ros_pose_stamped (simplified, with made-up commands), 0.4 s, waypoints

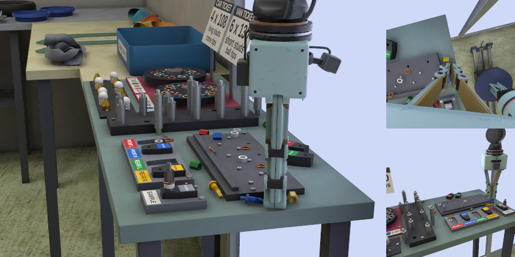R 462 -549 823, 0 -1 -100, -93 36 0, 6. Camera -410 -229 1208, 93 -20 -29, -21 -98 0
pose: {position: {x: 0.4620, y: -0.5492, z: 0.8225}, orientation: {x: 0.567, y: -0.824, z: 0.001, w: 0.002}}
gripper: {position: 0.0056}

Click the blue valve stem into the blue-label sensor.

pose: {position: {x: 0.4697, y: -0.5449, z: 0.8632}, orientation: {x: 0.566, y: -0.824, z: -0.018, w: 0.012}}
gripper: {position: 0.0000}
